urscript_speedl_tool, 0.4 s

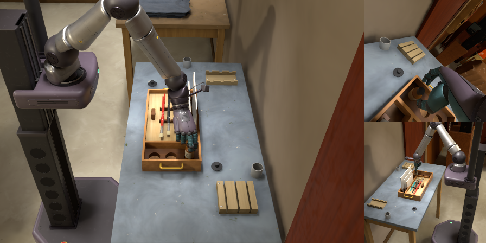R 46 1003 993, 3 100 -1, 27 -2 -96, 45, tips 15 17 124, 24 78 126, 7 77 125, -10 40 66, -22 39 59. Base. Camera 1108, 1 67 74, 100 -2 0

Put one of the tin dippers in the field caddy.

speedl(in_tool([0.195, 0.109, 0.010, 0.02, -0.01, -0.45]), a=5)
rq_move(96)
set_thumb([0.000, 0.000, 0.000])
set_index([0.000, 0.000, 0.000])
set_middle([0.000, 0.000, 0.000])
set_ring([0.000, 0.000, 0.000])
set_little([0.000, 0.000, 0.000])
set_base([0.000, 0.000, 0.000])
